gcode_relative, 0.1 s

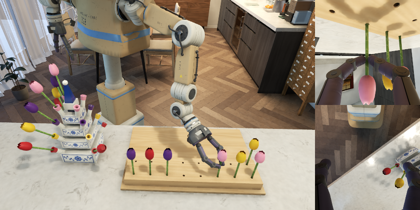R 282 37 340, 0 0 -100, 0 100 0, 126, tips 0 -74 146, 0 74 147. L 172 834 119, 13 86 -50, -99 16 0, 2, tips 0 8 146, 0 -10 146. Base. Camera 678 1019 714, -59 -57 -57, -69 73 0

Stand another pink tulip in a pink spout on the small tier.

T2 G91 G1 X0.0 Y0.0 Z13.4 A0.0 B0.0 C0.0 S0.0
